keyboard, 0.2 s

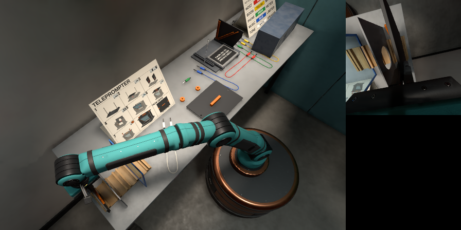R -334 892 214, -3 100 -3, -69 -4 -73, 5. Base. Camera 1058, 0 84 54, 100 0 0

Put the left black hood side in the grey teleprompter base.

> d1 r7 x5
